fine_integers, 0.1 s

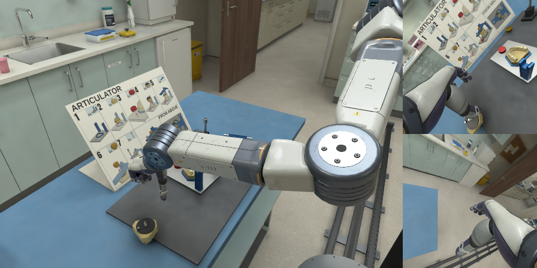R 583 2 537, 0 0 -100, 100 0 0, 96, tips 15 -12 123, 21 106 124, 4 106 125, -13 107 122, -28 104 102. L 240 701 110, -1 0 -100, -96 -29 1, 72, tips 15 -3 124, 24 -90 125, 7 -90 125, -10 -40 66, -21 -39 59. Base. Camera -318 792 630, 78 -32 -54, -38 -92 0
58292,158,53744,-22206,-22210,-11,9600,1493,-1202,12307,2111,10564,12424,394,10632,12533,-1255,10667,12163,-2809,10437,10222,24004,70090,11001,25169,-18702,-88,7210,1476,-309,12413,2369,-9002,12506,664,-9036,12534,-954,-4036,6589,-2094,-3892,5940,0,0,0

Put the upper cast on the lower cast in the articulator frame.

58284,178,53779,-22213,-22215,-1,9600,1492,-1200,12307,2112,10562,12425,393,10631,12533,-1256,10666,12164,-2810,10436,10223,20276,72820,10701,22910,-21450,35,7201,1489,-300,12396,2369,-9020,12505,667,-9055,12535,-959,-4039,6538,-2067,-3890,5935,-2,0,2
